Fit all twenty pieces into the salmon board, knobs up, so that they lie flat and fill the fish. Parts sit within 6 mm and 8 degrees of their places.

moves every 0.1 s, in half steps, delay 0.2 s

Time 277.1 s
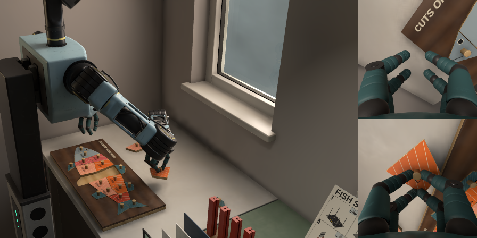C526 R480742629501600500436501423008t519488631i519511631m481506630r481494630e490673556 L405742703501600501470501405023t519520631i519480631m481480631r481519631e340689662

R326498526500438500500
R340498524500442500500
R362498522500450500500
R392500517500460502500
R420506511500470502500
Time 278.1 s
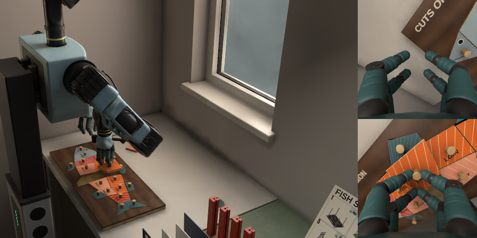C526 R433745637500600500490500401008t519488631i519511631m481506630r481494630e479683576 L405742703501600501470501405023t519520631i519480631m481480631r481519631e340689662

hold
hold
R500498498500504500500
R498498498500508500500
R498502498
R498508498502506500500
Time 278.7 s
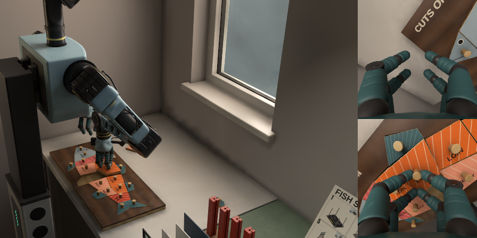C526 R433747637500600500489500401008t519488631i519511631m481506630r481494630e478683576 L405742703501600501470501405023t519520631i519480631m481480631r481519631e340689662

R500516498
R500520498
R500520498
R500516498
hold
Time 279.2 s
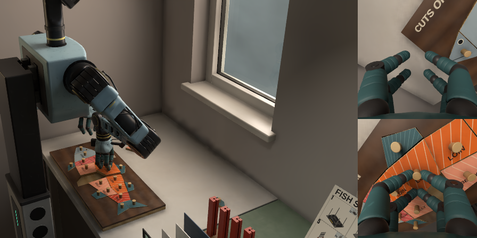C526 R433749637500600500486500401008t519488631i519511631m481506630r481494630e478684576 L405742703501600501470501405023t519520631i519480631m481480631r481519631e340689662

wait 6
R500502498
hold
hold
hold
Rt500504499i500494498m500495498r500505498 L522506496
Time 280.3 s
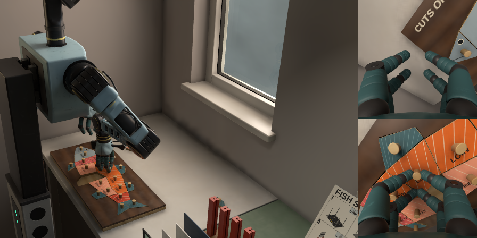C526 R433751637500600500486500401007t519488631i519511631m481506630r481494630e477684576 L405742703501600501470501405023t519520631i519480631m481480631r481519631e340689662

Rt500501500i500501500m500501500r500501500 L548512493498500502500
Rt500498500i500502500m500502500r500498500 L584514489
Rt500496500i500504500m500504500r500496500 L616508487
Rt500492500i500508500m500511500r500489500 L644502484
R500496496t500491500i500509500r500489500 L662498482
R500474496t500491500i500509500m500509500 L664496480
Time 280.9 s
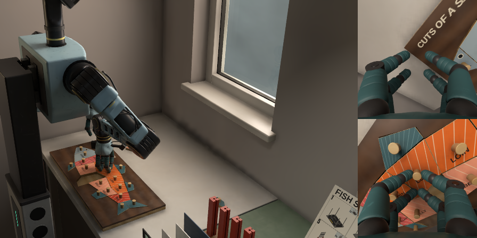C526 R433751637500600500486500401013t519485631i519514631m481509631r481491630e477684576 L418744702499600499470499405023t519520631i519480631m481480631r481519631e354695667

R502450494t500496500i500504500r500495500 L656496480
R512444482500504500500t500502500i500499500 L630504482
R526454468500506500500t500504500 L604514487
R547472445498510498500 L574518489
R567486425498514498500 L548518493
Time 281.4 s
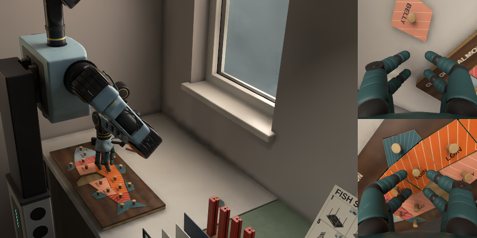C526 R434745636500600501485501401027t519478631i519521631m481519631r481481631e480682573 L448745699499600500470499405023t519520631i519480631m481480631r481519631e379697671

R589494403498518500500e541460382 L526512494
R603498389500520500500
R611500379500522500500
R612500375500522500500
R614500375498524500500
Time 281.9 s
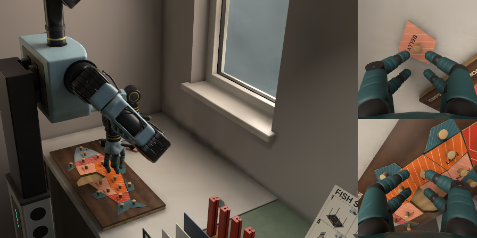C526 R450742620500600501475501403024t519480631i519520631m481519631r481481631e488674551 L456748698499600500470500405023t519520631i519480631m481480631r481519631e384696672

R615498377498522498500 L498498500
R609498383498522498500
R599498391500520498500
R583498409500518498500
R565498425500514500500
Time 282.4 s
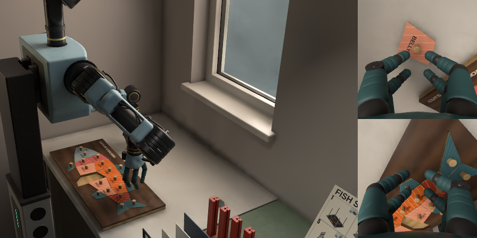C526 R472742596500600500460500408024t519480631i519520631m481519631r481481631e489656526 L456748698500600500470500405023t519520631i519480631m481480631r481519631e384696672

R547498447
R532498466498506500500
hold
R506498492
hold
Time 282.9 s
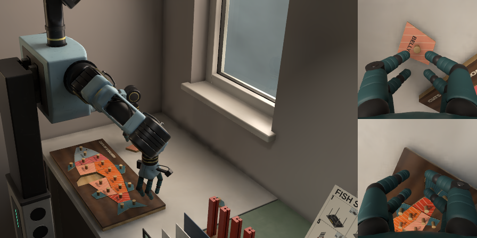C526 R484742583500600500453500412024t519480631i519520631m481519631r481481631e486647518 L456748698500600500470500405023t519520631i519480631m481480631r481519631e384696672

hold
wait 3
R496500502 L498500502
R496500504
hold
R496498502 L496500502
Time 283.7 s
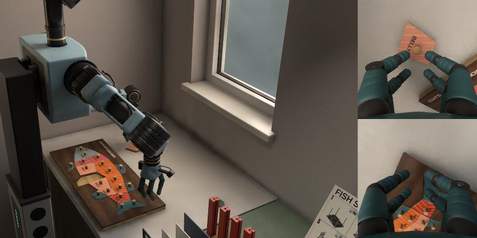C526 R484742583500600500453500412024t519480631i519520631m481519631r481481631e486647518 L456748698500600500470500405023t519520631i519480631m481480631r481519631e384696672

hold
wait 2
L498516500
L498532498
L498540498
L498536498t500496500i500505500m500505500r500495500
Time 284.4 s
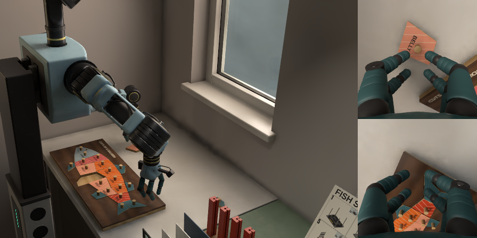C526 R484742583500600500453500412024t519480631i519520631m481519631r481481631e486647518 L456749698500600500470500405023t519520631i519480631m481480631r481519631e384696672

L498524500
Lt500496500i500505500m500505500r500495500
Lt500496500i500506500m500505500r500495500
Lt500496500i500505500m500505500r500495500
Lt500496500i500506500m500505500r500495500
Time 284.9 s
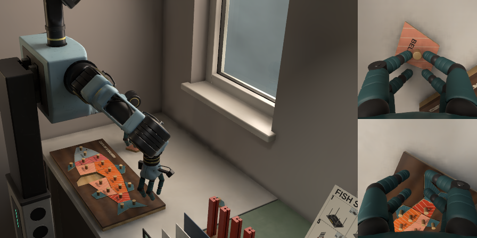C526 R484742583500600500453500412024t519480631i519520631m481519631r481481631e486647518 L456755698500600500470500405015t519516631i519485631m481485631r481515631e385696671

Lt500501500i500501499m500505500r500495500
Li500500499m500505500r500495500
Lm500505500r500495500
Lt500499499i500503499m500501499r500499499
Lt500495498i500508497m500505497r500495497
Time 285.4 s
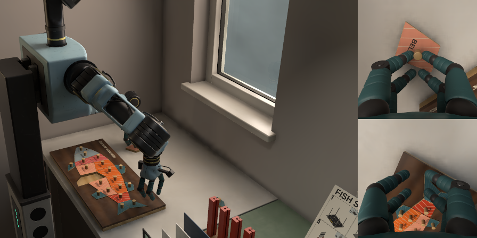C526 R484742583500600500453500412024t519480631i519520631m481519631r481481631e486647518 L456755698500600500470500405012t519515631i519487631m481492631r481508631e384696671

Lt500492498i500513496m500509495r500491495
L498494500t500491497i500514494m500512494r500489494
L498472500i500513495m500511495
L498450498500502500500r500490495
L494436494500512498500
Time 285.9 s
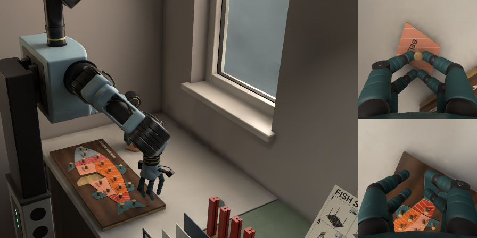C526 R484742583500600500453500412024t519480631i519520631m481519631r481481631e486647518 L456754698500600500470500405008t519513630i519489631m481494630r481506630e384696671

L490438486500522500500
L484450478500540500500
L480466468500554500500
L475480458500570500500
L473492450500582500500
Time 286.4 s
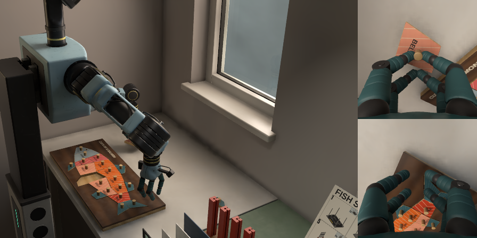C526 R484742583500600500453500412024t519480631i519520631m481519631r481481631e486647518 L455744696500600500458500409007t519513630i519489631m481494630r481506630e381697672

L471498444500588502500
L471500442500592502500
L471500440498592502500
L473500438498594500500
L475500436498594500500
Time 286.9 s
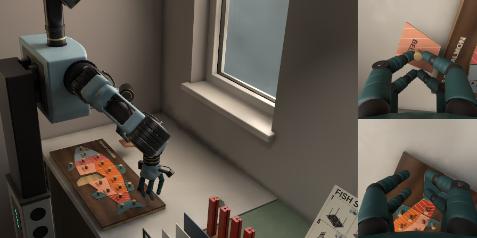C526 R484742583500600500453500412024t519480631i519520631m481519631r481481631e486647518 L450742686500600501416501446007t519513630i519489631m481494630r481506630e374696676

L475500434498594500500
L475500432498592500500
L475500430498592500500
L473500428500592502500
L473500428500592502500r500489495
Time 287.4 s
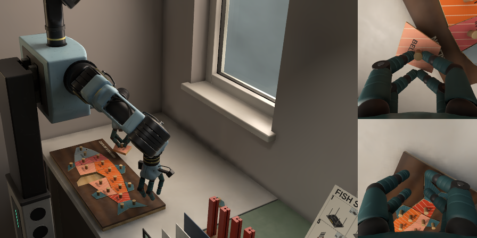C526 R484742583500600500453500412024t519480631i519520631m481519631r481481631e486647518 L446742673501600501400500506000t519509629i519495629m481494630r481506630e369695682

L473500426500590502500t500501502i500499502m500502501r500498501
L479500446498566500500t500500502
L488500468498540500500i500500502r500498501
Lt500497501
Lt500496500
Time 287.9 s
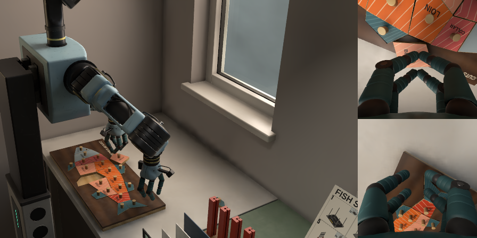C526 R484742583500600500453500412024t519480631i519520631m481519631r481481631e486647518 L441742660500600501420500559000t519509631i519495630m481493632r481507631e370694685

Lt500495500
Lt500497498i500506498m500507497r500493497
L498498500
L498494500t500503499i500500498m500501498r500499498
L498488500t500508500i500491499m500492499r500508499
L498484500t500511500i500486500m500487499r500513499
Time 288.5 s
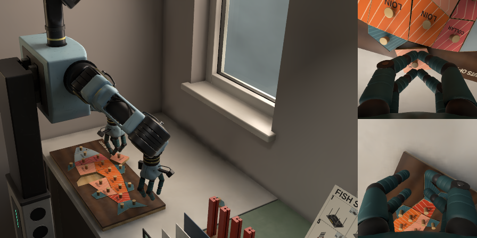C526 R484742583500600500453500412024t519480631i519520631m481519631r481481631e486647518 L441742659500600500422500563000t519508631i519495631m481494632r481506632e370694686

L498484500m500488500r500512500
hold
Li500496500
hold
hold
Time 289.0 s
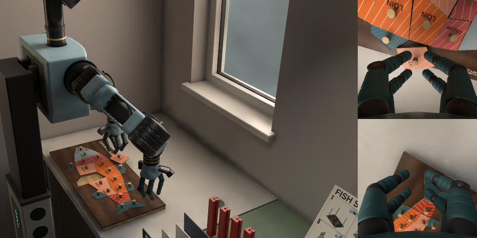C526 R484742583500600500453500412024t519480631i519520631m481519631r481481631e486647518 L441740659500600500422500563021t519519631i519482631m481481631r481519631e370694686

L510508516500488500500
L522514528500478500500
L528514536500472500500
L528508534500472500500
L518504524
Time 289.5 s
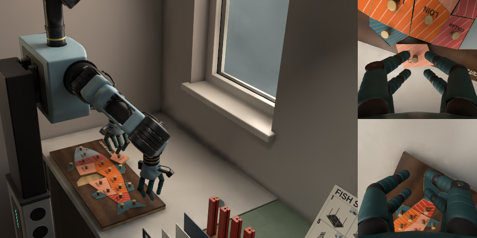C526 R484742583500600500453500412024t519480631i519520631m481519631r481481631e486647518 L444741662500600500417500556023t519519631i519480631m481480631r481519631e372694685

hold
L502500504500496498500
hold
hold
hold
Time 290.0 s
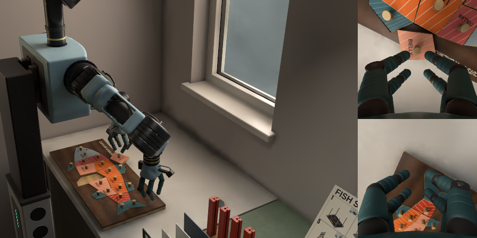C526 R484742583500600500453500412024t519480631i519520631m481519631r481481631e486647518 L447742665500600500413500549023t519519631i519480631m481480631r481519631e373694685

L498516502
L498532502
L498540502
L498536500t500496500i500505500m500505500r500495500
L496524500
Lt500496500m500505500r500495500
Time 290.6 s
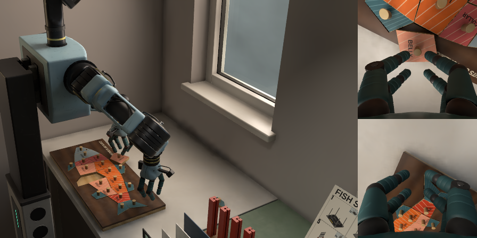C526 R484742583500600500453500412024t519480631i519520631m481519631r481481631e486647518 L447746665500600500413500549023t519519631i519480631m481480631r481519631e373694684

Lt500496500i500505500m500505500r500495500
Lt500496500i500505500m500505500r500495500
L498500500t500496500i500505500m500505500r500495500
Lt500501500i500499500m500505500r500495500
Li500499500m500505500r500495500
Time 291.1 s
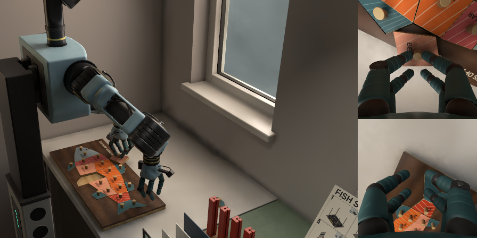C526 R484742583500600500453500412024t519480631i519520631m481519631r481481631e486647518 L447749665500600500413500549011t519513631i519486631m481488631r481512631e372694684

Lm500505500r500495500
Lt500499500i500502500m500501500r500499500
Lt500495498i500508497m500505497r500495497
Lt500495500i500506500m500503500r500497500
Lt500499500i500503499m500502499r500498499
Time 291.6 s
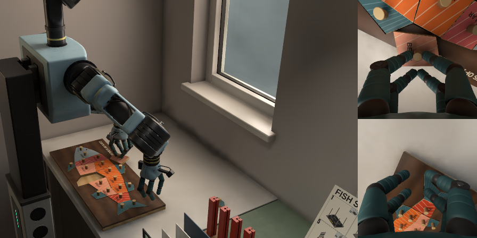C526 R484742583500600500453500412024t519480631i519520631m481519631r481481631e486647518 L447749665500600500413500549012t519514631i519486632m481493631r481507631e372694684

Lt500497498i500507497m500507497r500493497
Lt500493496i500512494m500512494r500488494
Lt500492497i500513494m500513494r500487494
L498496500t500492497
L498474500
